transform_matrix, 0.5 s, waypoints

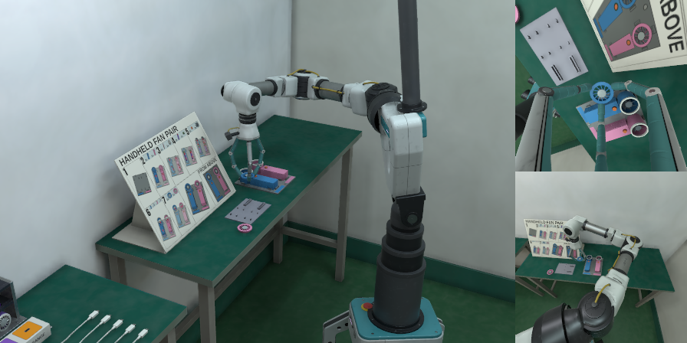R 515 -232 72, 0 0 -100, 9 -100 0, 42, tips 0 -27 199, 25 14 200, -23 14 199. Base. Camera 551 1823 1097, -3 -90 -44, -100 3 0
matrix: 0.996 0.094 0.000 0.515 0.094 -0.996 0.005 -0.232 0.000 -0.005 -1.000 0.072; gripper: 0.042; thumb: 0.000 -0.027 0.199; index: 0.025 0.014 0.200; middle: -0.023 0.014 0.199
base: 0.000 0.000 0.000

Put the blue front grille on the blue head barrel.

matrix: 0.990 0.141 -0.004 0.519 0.141 -0.990 -0.005 -0.312 -0.004 0.004 -1.000 0.071; gripper: 0.027; thumb: 0.000 -0.013 0.195; index: 0.007 0.002 0.194; middle: -0.006 0.003 0.194
